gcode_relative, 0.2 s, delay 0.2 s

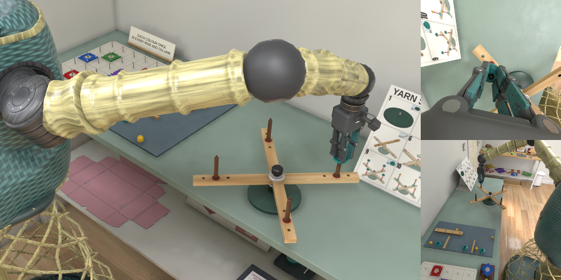R 798 -483 168, 0 0 -100, -100 3 0, 18. Base. Camera -237 -1224 1109, 49 63 -60, 80 -60 2

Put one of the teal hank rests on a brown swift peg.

G91 G1 X0.0 Y0.0 Z0.0 A0.0 B0.0 C0.0 S1.0
